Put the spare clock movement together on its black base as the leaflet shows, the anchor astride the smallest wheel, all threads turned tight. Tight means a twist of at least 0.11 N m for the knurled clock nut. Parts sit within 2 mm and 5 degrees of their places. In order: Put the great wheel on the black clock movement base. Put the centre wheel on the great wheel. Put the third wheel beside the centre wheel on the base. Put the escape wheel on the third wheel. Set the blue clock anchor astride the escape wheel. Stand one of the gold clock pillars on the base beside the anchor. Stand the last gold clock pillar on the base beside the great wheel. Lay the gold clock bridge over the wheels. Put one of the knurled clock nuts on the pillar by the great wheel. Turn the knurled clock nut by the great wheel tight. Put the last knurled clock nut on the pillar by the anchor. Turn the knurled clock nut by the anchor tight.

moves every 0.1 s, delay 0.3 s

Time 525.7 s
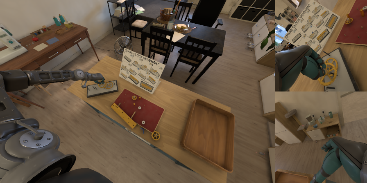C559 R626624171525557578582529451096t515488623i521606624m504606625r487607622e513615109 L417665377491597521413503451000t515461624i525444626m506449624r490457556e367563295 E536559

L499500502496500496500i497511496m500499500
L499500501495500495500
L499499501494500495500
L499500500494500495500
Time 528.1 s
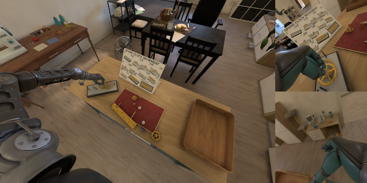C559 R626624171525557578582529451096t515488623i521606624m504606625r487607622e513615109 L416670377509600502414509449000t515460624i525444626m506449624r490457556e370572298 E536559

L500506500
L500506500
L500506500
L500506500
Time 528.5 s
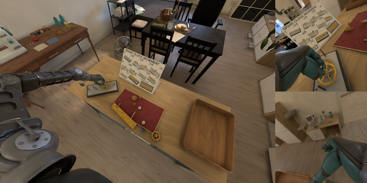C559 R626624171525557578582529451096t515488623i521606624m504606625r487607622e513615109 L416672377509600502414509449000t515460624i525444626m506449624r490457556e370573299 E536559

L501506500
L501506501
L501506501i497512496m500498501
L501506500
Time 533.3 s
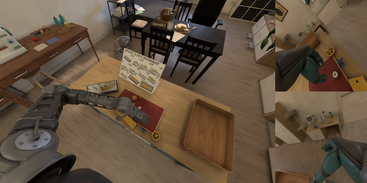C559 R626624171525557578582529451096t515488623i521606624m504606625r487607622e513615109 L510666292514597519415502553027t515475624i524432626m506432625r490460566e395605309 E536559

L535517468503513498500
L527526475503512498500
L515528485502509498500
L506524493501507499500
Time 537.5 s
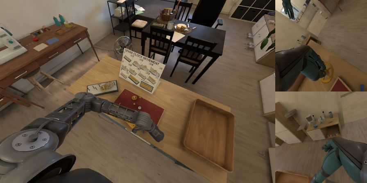C559 R626624171525557578582529451096t515488623i521606624m504606625r487607622e513615109 L533673272523595520432500573002t515464624i523449625m506443625r490457556e422621308 E536559

L457495537498489501500i499502499
L457500538499489501500
L457500538499489501500t499491497i499502500m499508496
L456501538499489501500
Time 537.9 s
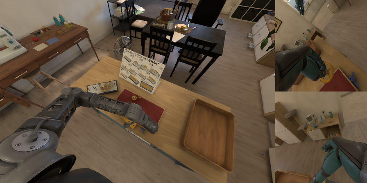C559 R626624171525557578582529452096t515488623i521606624m504606625r487607622e513615109 L520660283518596522421501562001t515463624i524450625m506443625r490457556e407612311 E536559

L456500538499489500500
L456500538498489500500
L456501538498489500500
L456501539499488501500
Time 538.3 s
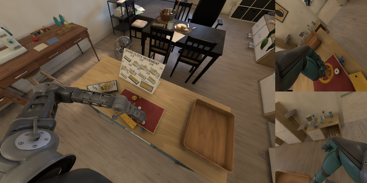C559 R626624171525557578582529452096t515488623i521606624m504606625r487607622e513615109 L502660298514596523413501549001t514463624i524450625m506444625r490457556e388597308 E536559

L456500538499488501500
L456500538499489501500
L456501539499489500500
L456501539499489500500
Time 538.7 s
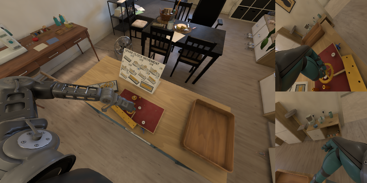C559 R626624171525557578582529452096t515488623i521606624m504606625r487607622e513615109 L483660314510597523406502534001t514463624i524450625m505444625r490457556e374580302 E536559

L456501538498489500500
L456500538498489500500
L456500539499488500500
L456500539499489500500
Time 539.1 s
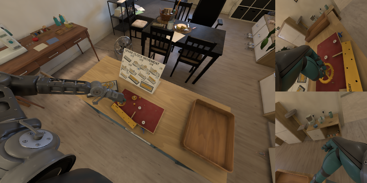C559 R626624171525557578582529451096t515488623i521606624m504606625r487607622e513615109 L465660329506597523402502519001t514463624i524450625m505444625r490457556e368567297 E536559

L456501538499489500500
L456501538499489500500
L456500538499489500500
L456500538499489500500
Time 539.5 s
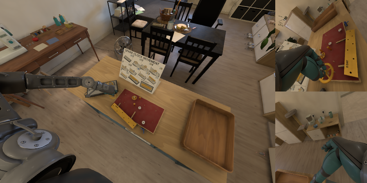C559 R626624171525557578582529451096t515488623i521606624m504606625r487607622e513615109 L447660345503598521400502503001t514463624i524450625m505444625r490457556e366560293 E536559

L456500538499488500500
L457501537499489500500
L459502536499490500500
L465505531499491500500
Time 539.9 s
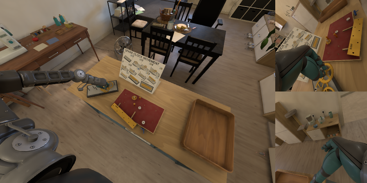C559 R626624171525557578582529451096t515488623i521606624m504606625r487607622e513615109 L428659361500598520401503487001t514463624i524450625m505444625r490457556e365560291 E536559

L472507525499492500500
L482511516500494500500
L490512509500496500500
L496509503
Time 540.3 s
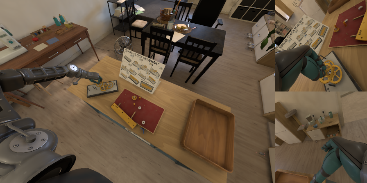C559 R626624171525557578582529451096t515488623i521606624m504606625r487607622e513615109 L412660375498598518404503473001t514463624i524450625m505444625r490457556e366564293 E536559

hold
hold
hold
L500500500499500500500
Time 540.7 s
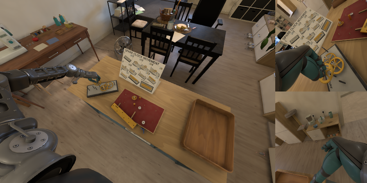C559 R626624171525557578582529451096t515488623i521606624m504606625r487607622e513615109 L406664380498599517406504467001t514463624i524450625m505444625r490457556e367567295 E536559

L500500500498500500500
L500501500496500499500
L500501500496499499500
L500502500497500499500
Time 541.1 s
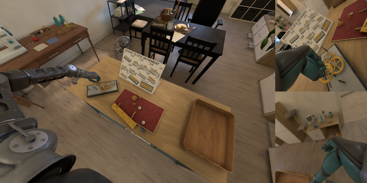C559 R626624171525557578582529451096t515488623i521606624m504606625r487607622e513615109 L406665380498599517406503467001t514463624i524450625m505444625r490457556e367568295 E536559

L500502500498500500500
L500503500
L501503500
L500503500
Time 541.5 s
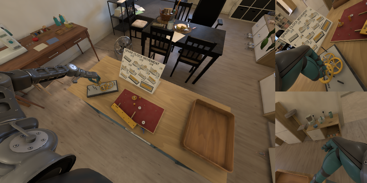C559 R626624171525557578582529451096t515488623i521606624m504606625r487607622e513615109 L406665379499599512406503466001t514463624i524450625m505444625r490457556e368569296 E536559

L500503500
L500503500
L500505500
L499506500
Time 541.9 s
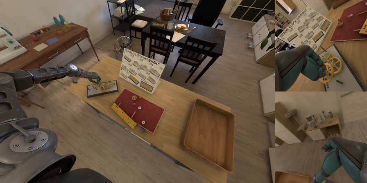C559 R626624171525557578582529451096t515488623i521606624m504606625r487607622e513615109 L406667379498599511406502466001t514463624i524450625m505444625r490457556e369570297 E536559

L499506500
L500506500
L501506500
L500506500
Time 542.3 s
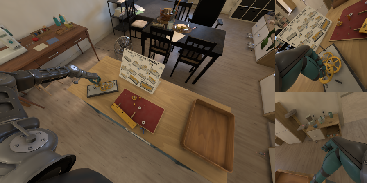C559 R626624171525557578582529451096t515488623i521606624m504606625r487607622e513615109 L406669379498599511406502466001t514463624i524450625m505444625r490457556e369571297 E536559

L499506500
L499506500
L500506500
L500506500
